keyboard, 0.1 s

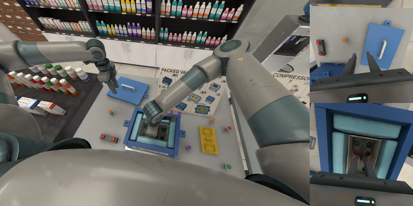R -4 621 186, 0 100 -1, -19 -1 -98, 22. L -252 515 428, 0 100 0, 2 0 100, 40. Base. Camera 693, 0 85 53, 100 0 0

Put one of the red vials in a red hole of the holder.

R> d1 r12
